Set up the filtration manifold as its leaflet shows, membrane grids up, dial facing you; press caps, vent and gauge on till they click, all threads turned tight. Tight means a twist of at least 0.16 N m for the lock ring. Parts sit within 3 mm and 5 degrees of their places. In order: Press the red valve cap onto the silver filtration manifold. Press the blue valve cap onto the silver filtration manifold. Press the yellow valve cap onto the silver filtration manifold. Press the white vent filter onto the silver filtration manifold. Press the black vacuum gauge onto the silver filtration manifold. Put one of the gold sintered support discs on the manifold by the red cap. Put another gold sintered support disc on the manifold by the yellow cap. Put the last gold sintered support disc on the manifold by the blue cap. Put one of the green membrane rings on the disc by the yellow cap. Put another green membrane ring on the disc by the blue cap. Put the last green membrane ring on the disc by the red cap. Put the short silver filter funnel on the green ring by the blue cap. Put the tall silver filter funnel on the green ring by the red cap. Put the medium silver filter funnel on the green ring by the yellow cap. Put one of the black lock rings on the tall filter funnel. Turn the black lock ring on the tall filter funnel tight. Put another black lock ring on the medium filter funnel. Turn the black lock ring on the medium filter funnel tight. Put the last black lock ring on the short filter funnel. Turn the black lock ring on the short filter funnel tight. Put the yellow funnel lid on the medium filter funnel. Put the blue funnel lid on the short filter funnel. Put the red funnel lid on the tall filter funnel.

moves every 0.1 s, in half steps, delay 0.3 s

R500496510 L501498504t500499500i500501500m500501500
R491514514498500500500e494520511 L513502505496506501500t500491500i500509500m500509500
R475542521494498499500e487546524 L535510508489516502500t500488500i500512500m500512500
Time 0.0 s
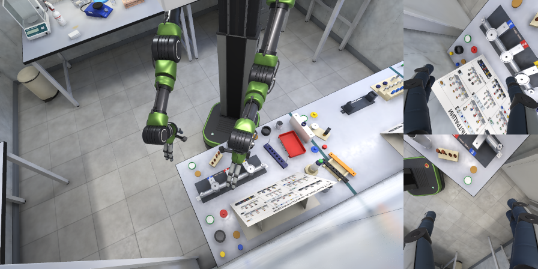C560 R443732366500600500466500406126t500425646i512574647m488574647e450646430 L512732328484588455530548583126t500575645i512426647m488426647e545683420

R458574532490498500500e479578539 L560522515485526501500t500489500i500511500m500511500
R446596542486496499500 L581532523485530501500t500489500i500511500m500511500
R440608553484494499500 L599540535488530497500t500489500i500511500m500511500
R436616562484494499500 L611546546495528495500t500489500i500511500m500511500
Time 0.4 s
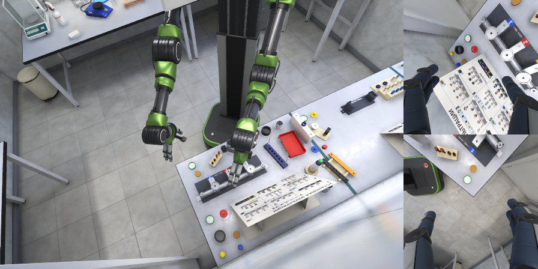C560 R441735366500600499466499406126t500425646i512574647m488574647e449648431 L514733328481587454533550580113t500566646i512436647m488436647e546684421

R443606564484494501500 L619550556500526490500t500489500i500511500m500511500
R453590559485494501500 L624550561504526489500t500489500i500511500m500511500
R462572553487494501500 L627550564509524488500t500489500i500511500m500511500
R467562550490494500500 L631550567511522486500t500489500i500512500m500512500
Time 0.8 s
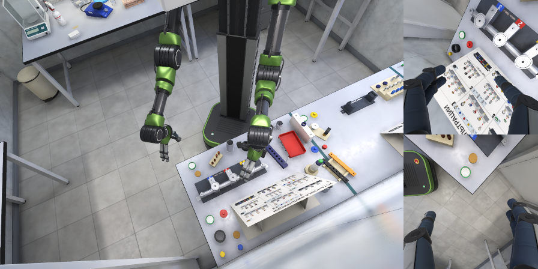C560 R432752373501600491469492405126t500425646i512574647m488574647e445664440 L529739333474584453546554571088t500553646i512448647m488448647e554692430

R468542544485480503500 L631550567514522484500t500489500i500512500m500512500
R465514538476454505500 L629550568515520485500t500488500i500512500m500512500
R465480540469432510500 L629550568517520485500t500494499i500504499m500504499
R462452551468418516500 L627550568517520485500t500481495i500514497m500514497
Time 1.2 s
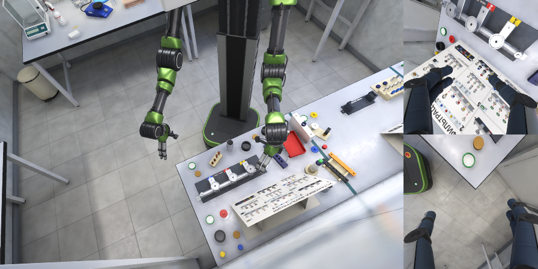C560 R426764381502599485472486405126t500425646i512574647m488574647e443677450 L549747343474588459558548566062t500540646i512461647m488461647e562698439

R464434572471416520500 L627548566517520485500t500494498i500505499m500505499
R466422591477416524500 L625550564517520485500t500483495i500514497m500514497
R467416607486420528500 L626550560517520487500t500507502i500496501m500496501
R469414618494424529500 L624550559517520487500
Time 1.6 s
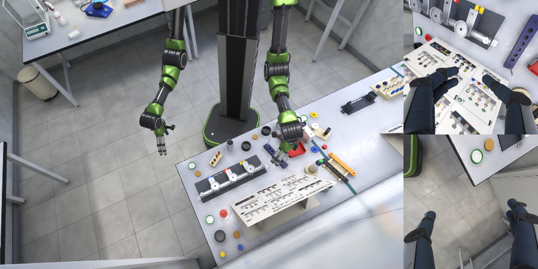C560 R420762386505595471506470405126t500425646i512574647m488574647e446690465 L569755353477593470568537563035t500525644i512473645m488473645e567701445

R471414625502428529500 L625550557515522487500
R473414627509432526500 L625550557514522484500
R474414623515438526500 L627550556514522484500
R475414617517442524500 L627552556512520484500
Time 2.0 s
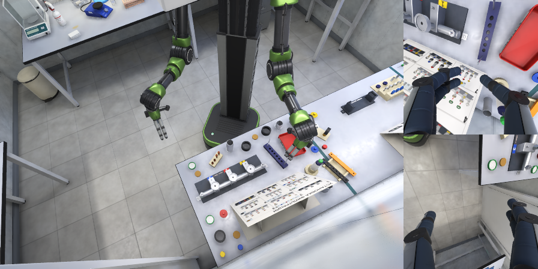C560 R415750402506593465549467420126t500425646i512574647m488574647e451701486 L588763362480596481577527558037t500527645i512473646m488473646e571702448

R475416605520446521500 L627550556512520484500
R478420593522448519500 L627550558510520484500
R481430580525450516500 L625550557509520486500
R483440570528452512500 L620550558509522486500
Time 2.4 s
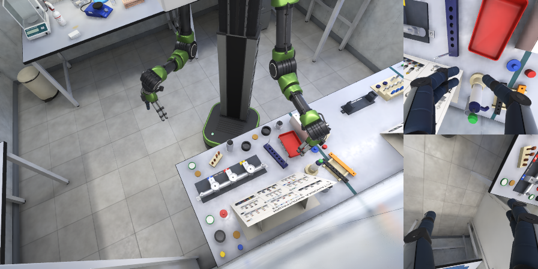C560 R411737421503596472577480439126t500425646i512574647m488574647e455706500 L608771370486598490585517550042t500530645i512471646m488471646e576702449

R485454560529452510500 L611550554507522485500
R489464553531450507500 L601550552507522487500
R493478541527458506500 L586550545504524489500
L572550538502526490500
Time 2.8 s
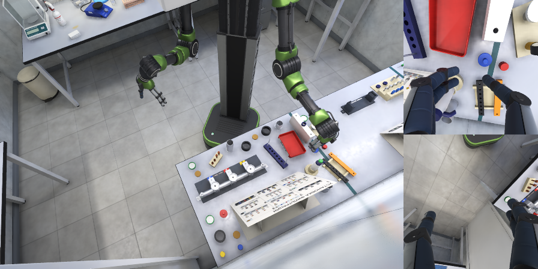C560 R408726433501599486592493460126t500425646i512574647m488574647e457706505 L628780379492600497591509540042t500530645i512471646m488471646e580702450

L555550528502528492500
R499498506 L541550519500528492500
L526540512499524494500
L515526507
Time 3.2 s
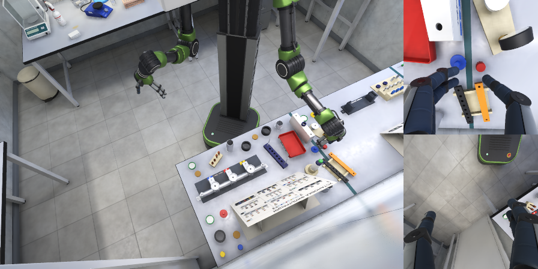C560 R407722439500600499598500480126t500425646i512574647m488574647e457707506 L642788386497600500596503528042t500530645i512471646m488471646e584701450

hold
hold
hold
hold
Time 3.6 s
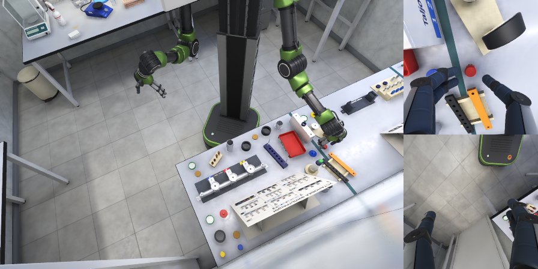C560 R407722440500600500598500481126t500425646i512574647m488574647e457707506 L646794387500600500599500517042t500530645i512471646m488471646e586700450

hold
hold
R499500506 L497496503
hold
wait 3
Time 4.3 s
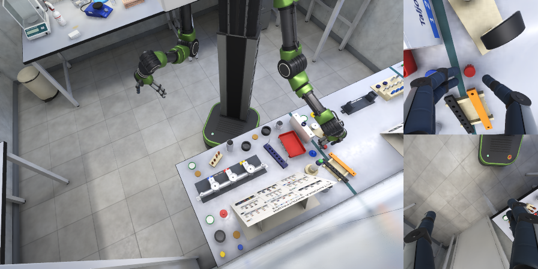C560 R407722440500600500598500480126t500425646i512574647m488574647e457707506 L646794388500600500599500516042t500530645i512471646m488471646e586700450

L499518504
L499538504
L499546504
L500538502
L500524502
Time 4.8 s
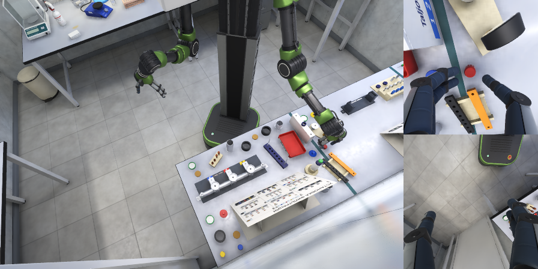C560 R407722440500600500598500480126t500425646i512574647m488574647e457707506 L646794388500600500599500516042t500530645i512471646m488471646e586700450

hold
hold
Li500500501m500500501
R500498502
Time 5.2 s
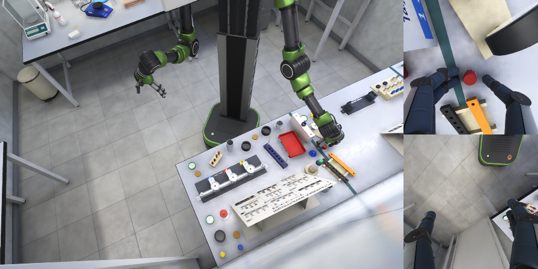C560 R407722440500600500598500480126t500425646i512574647m488574647e457707506 L646801388500600500599500516042t500530645i512471646m488471646e589698446

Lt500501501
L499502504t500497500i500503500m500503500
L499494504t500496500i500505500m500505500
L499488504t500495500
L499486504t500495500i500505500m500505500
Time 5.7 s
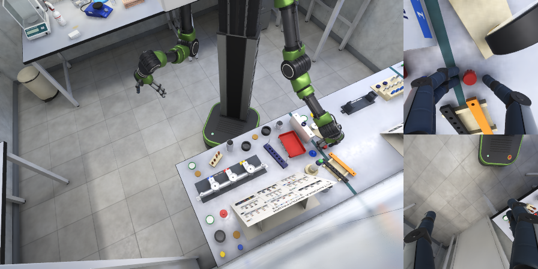C560 R407722440500600500598500480126t500425646i512574647m488574647e457707506 L646801388500600500599500516042t500530645i512471646m488471647e589698446

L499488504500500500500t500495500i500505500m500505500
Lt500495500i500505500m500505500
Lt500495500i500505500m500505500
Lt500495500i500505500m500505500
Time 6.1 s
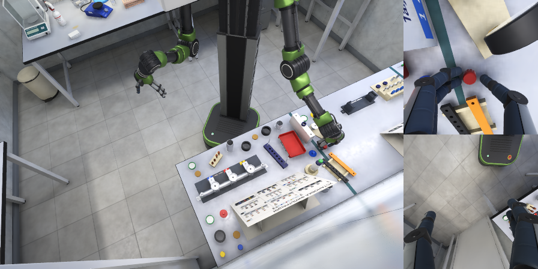C560 R407722440500600500598500480126t500425646i512574647m488574647e457707506 L646800388500600500599500516031t500525645i512476646m488477646e588699447

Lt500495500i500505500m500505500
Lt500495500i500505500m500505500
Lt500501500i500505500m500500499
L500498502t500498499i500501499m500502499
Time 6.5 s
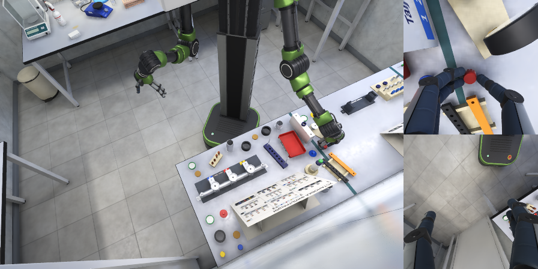C560 R407722440500600500598500480126t500425646i512574647m488574647e457707506 L646799388500600500599500516020t500519645i512482646m488482647e588699447

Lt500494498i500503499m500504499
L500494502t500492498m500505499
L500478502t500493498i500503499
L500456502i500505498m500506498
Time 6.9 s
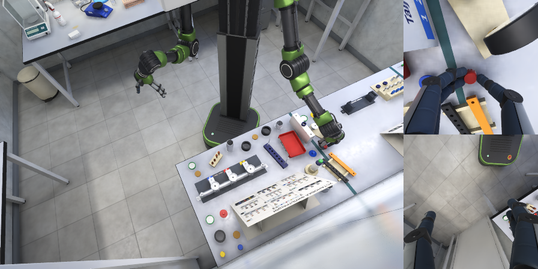C560 R407722440500600500598500480126t500425646i512574647m488574647e457707506 L646799388500600500599500516018t500519646i512484647m488483646e588699447

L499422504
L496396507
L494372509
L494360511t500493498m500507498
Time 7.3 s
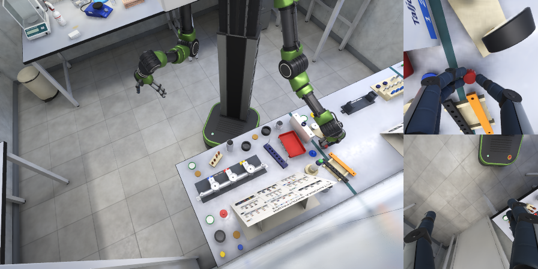C560 R407722440500600500598500480126t500425646i512574647m488574647e457707506 L646796388500600500599500516016t500517645i512484646m488483647e587700449

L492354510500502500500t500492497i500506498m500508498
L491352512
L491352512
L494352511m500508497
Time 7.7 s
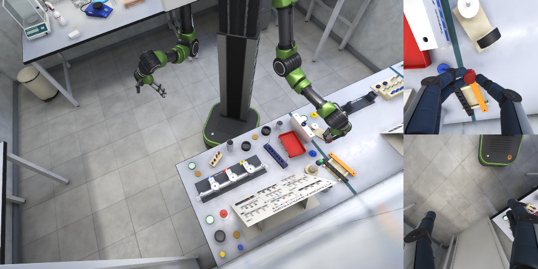C560 R407722440500600500598500480126t500425646i512574647m488574647e457707506 L646777389500600500599500516016t500517645i512484646m488483647e582703456

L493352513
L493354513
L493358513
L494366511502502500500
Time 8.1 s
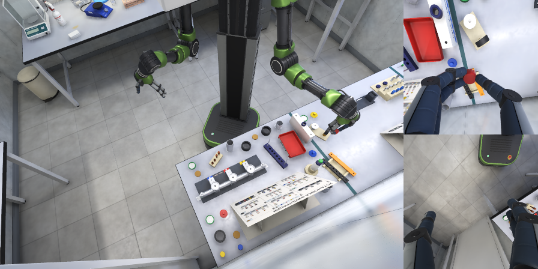C560 R407722440500600500598500480126t500425646i512574647m488574647e457707506 L645754390501600499599500516016t500517645i512484646m488483647e580704460

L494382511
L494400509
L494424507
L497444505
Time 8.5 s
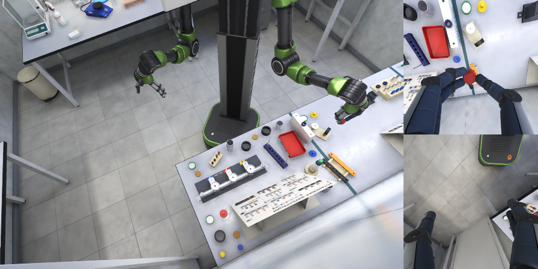C560 R407722440500600500598500480126t500425646i512574647m488574647e457707506 L644733392501600500599500515016t500517645i512484646m488483647e581704459

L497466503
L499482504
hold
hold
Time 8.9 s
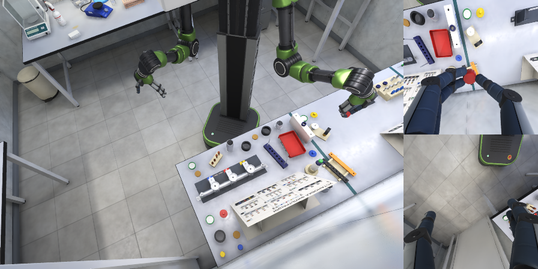C560 R407722440500600500598500480126t500425646i512574647m488574647e457707506 L643721392500600500599499515016t500517645i512484646m488483647e583703455

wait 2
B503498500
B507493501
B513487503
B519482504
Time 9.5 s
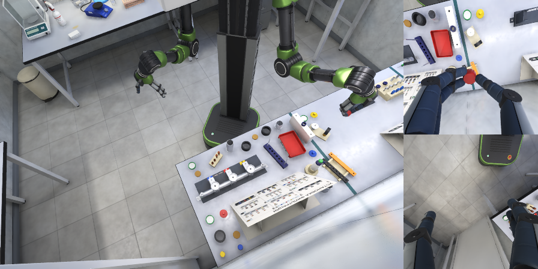C560 R407722440500600500598500480126t500425646i512574647m488574647e457707506 L643720393500600500599500515016t500517645i512484646m488483647e583702455

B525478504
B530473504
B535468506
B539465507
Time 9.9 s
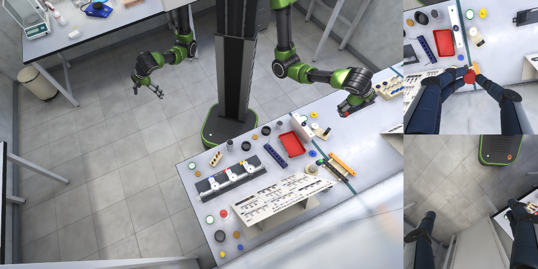C560 R403722437499600500598501481126t500425646i512574647m488574647e452707503 L639720391500600500599500515016t500517645i512484646m488483647e578702452

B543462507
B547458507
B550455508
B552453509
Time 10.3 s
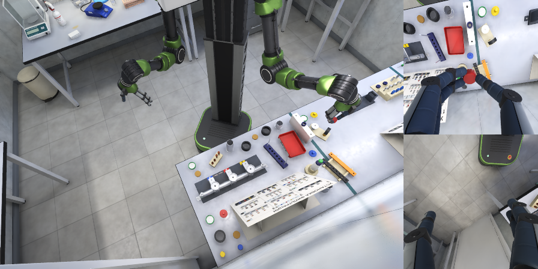C560 R387722426499600500598500483126t500425646i512574647m488574647e435707493 L624720384500600500599500517016t500517645i512484646m488483647e562702444

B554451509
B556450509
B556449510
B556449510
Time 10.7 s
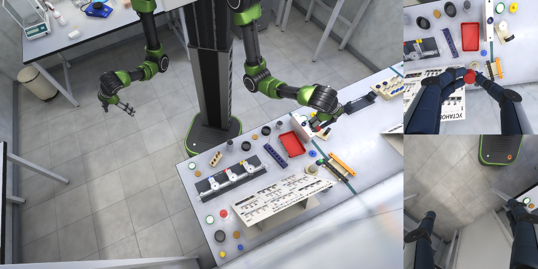C560 R365722410499600500599500485126t500425646i512574647m488574647e412707478 L603720373500600500598500519016t500517645i512484646m488483647e540702432

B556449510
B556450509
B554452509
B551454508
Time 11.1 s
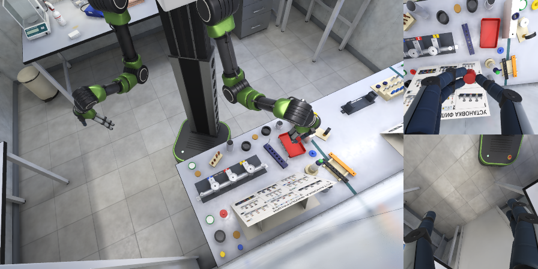C560 R341722391500600500599500488126t500425646i512574647m488574647e386707460 L579720360500600501598500522016t500517645i512484646m488483647e515702418

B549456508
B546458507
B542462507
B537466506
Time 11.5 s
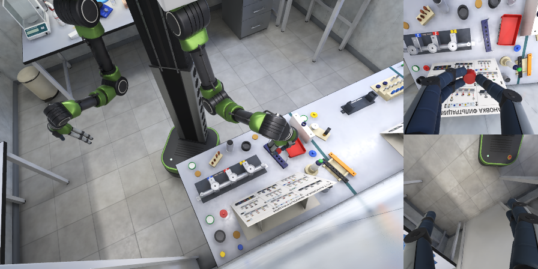C560 R317722372500600500600500490126t500425646i512574647m488574647e361707442 L557720347500600501597499524016t500517645i512484646m488483647e492702404

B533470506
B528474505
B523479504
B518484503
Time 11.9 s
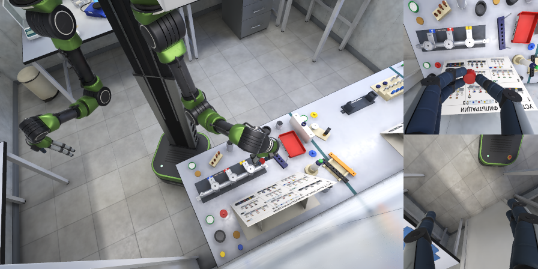C560 R299722356500600500600500492126t500425646i512574647m488574647e342707428 L539720337500600501596499526016t500517645i512484646m488483647e473702392

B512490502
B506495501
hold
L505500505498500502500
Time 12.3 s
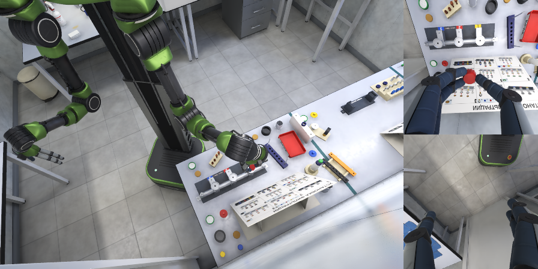C560 R289722347500600500600500493126t500425646i512574647m488574647e331707419 L529720331500600501596499527016t500517645i512484646m488483647e462702385

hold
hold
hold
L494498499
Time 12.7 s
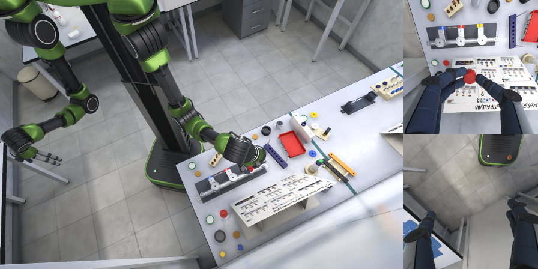C560 R288722346500600500600500494126t500425646i512574647m488574647e329707418 L528720330500600500596500528016t500517645i512484646m488483647e461703384

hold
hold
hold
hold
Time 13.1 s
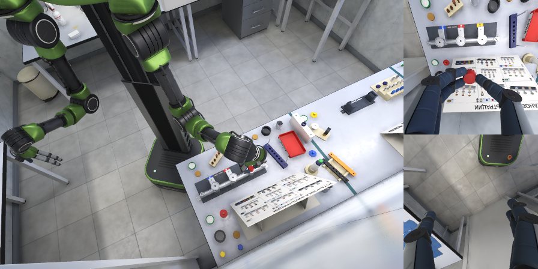C560 R288722346500600500600500494126t500425646i512574647m488574647e329707418 L528720330500600500596500528016t500517645i512484646m488483647e461702384

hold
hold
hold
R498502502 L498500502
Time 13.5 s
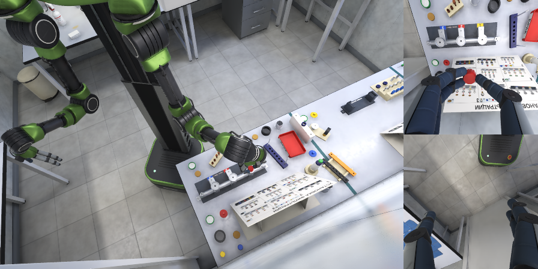C560 R288722346500600500600500494126t500425646i512574647m488574647e329707418 L528720330500600500596500528016t500517645i512484646m488483647e461703384

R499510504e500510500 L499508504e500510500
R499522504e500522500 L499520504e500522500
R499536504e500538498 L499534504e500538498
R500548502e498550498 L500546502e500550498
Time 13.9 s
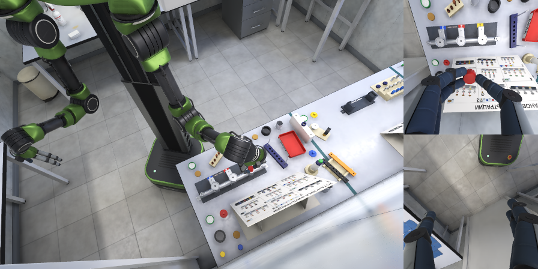C560 R288722346500600500600500494126t500425646i512574647m488574647e329707418 L528720330500600500596500528016t500517645i512484646m488483647e461702384

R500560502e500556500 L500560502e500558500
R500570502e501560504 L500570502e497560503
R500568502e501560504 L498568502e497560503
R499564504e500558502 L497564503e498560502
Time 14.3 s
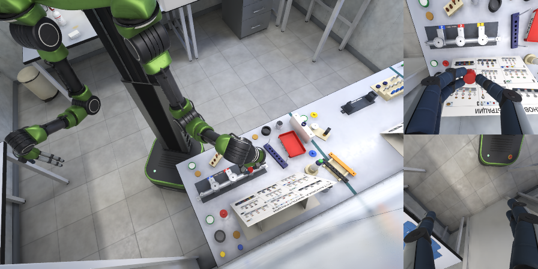C560 R288727346500600500600500494126t500425646i512574647m488574647e329711418 L528725330500600500596500528016t500517645i512484646m488483647e461707384

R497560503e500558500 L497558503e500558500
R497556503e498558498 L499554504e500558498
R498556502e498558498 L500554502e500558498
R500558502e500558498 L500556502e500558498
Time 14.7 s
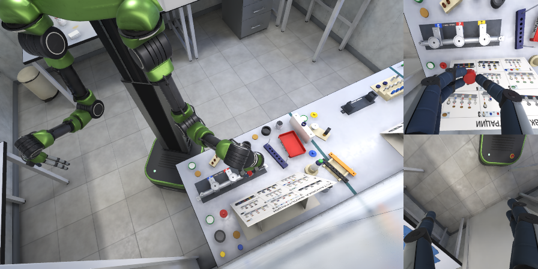C560 R288737346500600500600500494126t500425646i512574647m488574647e330720419 L528735330500600500596500528016t500517645i512484646m488483647e460716384

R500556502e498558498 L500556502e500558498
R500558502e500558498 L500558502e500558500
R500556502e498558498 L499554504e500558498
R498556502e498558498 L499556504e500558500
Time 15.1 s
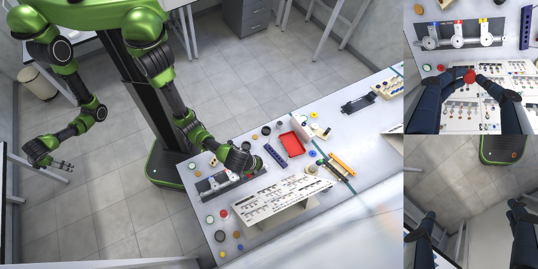C560 R288746346500600500600500494126t500425646i512574647m488574647e330729419 L528744330500600500596500528016t500517645i512484646m488483647e460725384

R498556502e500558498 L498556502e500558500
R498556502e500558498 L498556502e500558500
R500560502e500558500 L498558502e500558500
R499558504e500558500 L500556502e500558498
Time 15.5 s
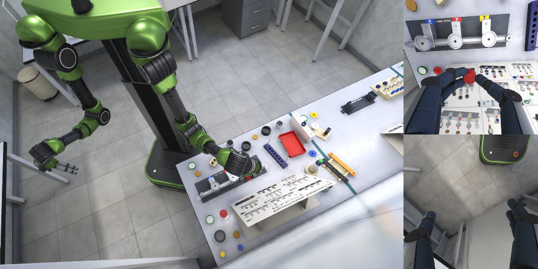C560 R288755346500600500600500494126t500425646i512574647m488574647e330738419 L528753330500600500596500528016t500517645i512484646m488483647e460734384

R499558504e500558500 L500556502e500558500
R499556504e500558500 L500554502e500558498
R500556502e498558498 L500554502e500558498
R500552502e499558496 L500550502e502558498
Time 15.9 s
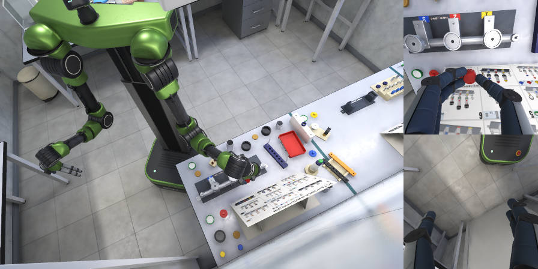C560 R288765346500600500600500494126t500425646i512574647m488574647e330747419 L528762330500600500596500528016t500517645i512484646m488483647e460743384

R500544502e498558491 L500544502t500493498m500509497e503556495
R500534502e497546493 L499532504e503544497
Re499528496 L499520504
hold
